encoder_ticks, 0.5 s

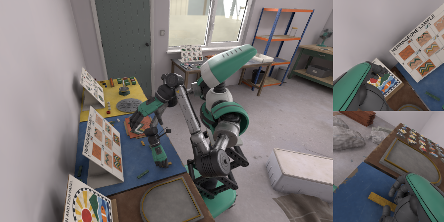R joints 81 -3 -93 70 108 -60 -44, 361 204 10, -19 -7 -98, -34 94 0, 10, tips 18 29 107, 17 65 108, 7 43 74, -10 41 66, -22 39 60. L joints 93 64 -35 112 74 -115 44, 445 318 404, 0 0 -100, -98 -19 0, 96, tips 15 12 123, 21 -106 124, 4 -106 125, -13 -107 122, -28 -104 102. Torso joints 225. Base. Camera 383 881 837, -2 -84 -55, -100 1 3
2967,2019,992,2839,3274,1361,1552,10,18,29,107,17,65,108,7,43,74,-10,41,66,-22,39,60,3108,2780,1652,3322,2890,740,2550,96,15,12,123,21,-106,124,4,-106,125,-13,-107,122,-28,-104,102,225,0,0,2048

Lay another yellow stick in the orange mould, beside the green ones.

2943,2020,999,2839,3251,1361,1552,10,18,28,106,17,65,107,6,43,73,-10,41,66,-21,39,60,3107,2781,1652,3323,2890,741,2550,96,15,12,123,21,-106,124,4,-106,125,-13,-107,122,-28,-104,102,225,0,0,2048
